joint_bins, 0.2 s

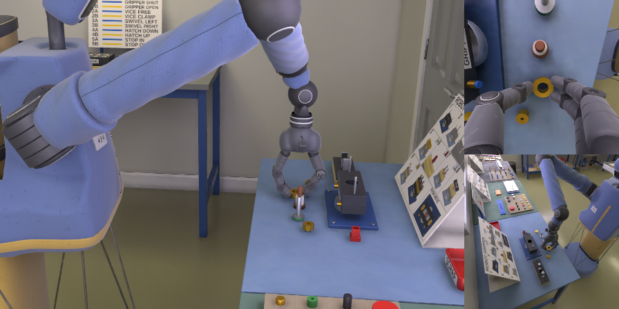R joints 122 13 -117 110 -64 24 10, 664 43 25, -1 -4 -100, -100 9 1, 30, tips 0 -26 176, 15 26 178, -15 26 178. Torso joints 506. Base. Camera 500 -1492 680, -1 94 -34, 100 1 1

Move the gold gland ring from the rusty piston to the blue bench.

127 128 128 128 128 127 128 26 128 124 129 128 131 128 128 131 129 128 128 128 128
